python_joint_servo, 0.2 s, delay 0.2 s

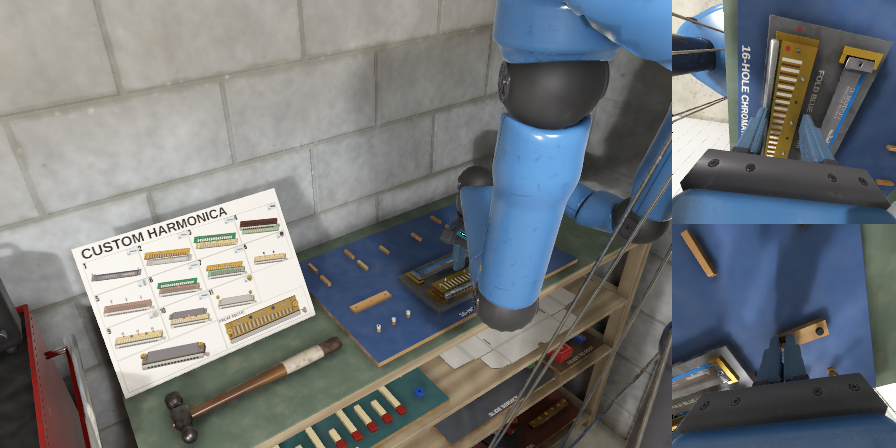R joints -4 3 99 0 -101 -163, 452 -188 38, 0 0 -100, -22 -98 0, 9. L joints -36 1 106 0 -106 -54, 367 2 63, 0 0 -100, 100 -1 0, 46. Torso joints 780. Base. Camera -287 726 757, 74 -43 -51, -53 -85 -5
right.servo_j([-0.074, 0.046, 1.728, 0.002, -1.771, -2.849])
right.gripper.move(0.009)
left.servo_j([-0.637, 0.014, 1.843, 0.003, -1.854, -0.939])
left.gripper.move(0.046)
torso.move(0.780)
base.move(0.000, 0.000, 0.000)

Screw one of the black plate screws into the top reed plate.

right.servo_j([-0.077, 0.050, 1.762, 0.002, -1.808, -2.846])
right.gripper.move(0.006)
left.servo_j([-0.626, 0.014, 1.900, 0.003, -1.911, -0.950])
left.gripper.move(0.041)
